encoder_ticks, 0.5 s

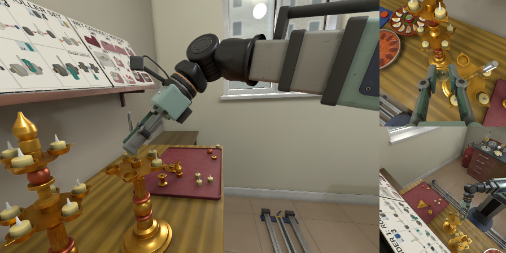R joints 30 99 34 33 42 -75 118, 649 -172 295, 64 37 -67, 51 -86 0, 21. Torso joints 694. Camera 474 121 403, 19 -95 -25, -98 -18 -6
2384,3177,34,33,2520,1196,3387,21,694

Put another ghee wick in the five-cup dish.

2376,3134,37,36,2528,1234,3363,19,694
